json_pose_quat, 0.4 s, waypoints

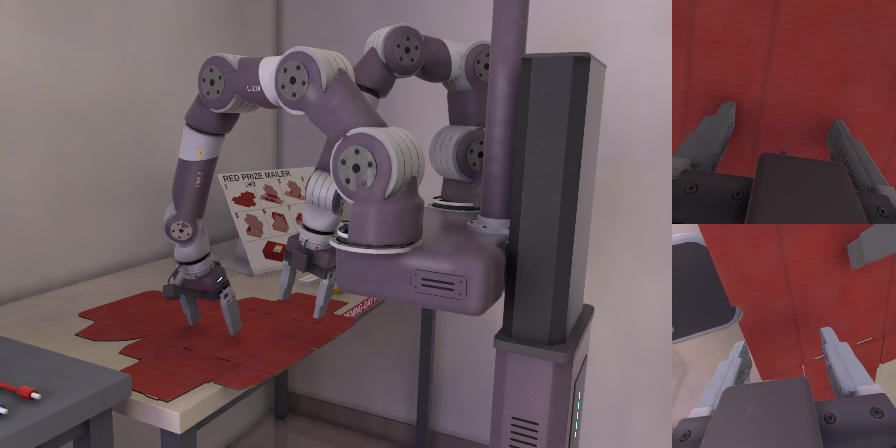R 289 25 86, 25 -4 -97, 97 -3 25, 72. L 460 81 29, -1 -34 -94, -100 1 1, 94. Base. Camera -293 926 435, 49 -85 -18, -87 -50 2
{"right": {"position": [0.289, 0.025, 0.086], "rotation": [0.104, 0.713, 0.690, 0.076], "gripper": 0.072}, "left": {"position": [0.460, 0.081, 0.029], "rotation": [0.125, 0.695, -0.698, 0.118], "gripper": 0.094}, "base": [0.000, 0.000, 0.000]}

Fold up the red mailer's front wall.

{"right": {"position": [0.304, 0.059, 0.066], "rotation": [0.149, 0.708, 0.680, 0.117]}, "left": {"position": [0.460, 0.081, 0.020], "rotation": [0.125, 0.696, -0.697, 0.120]}, "base": [0.000, 0.000, -0.001]}
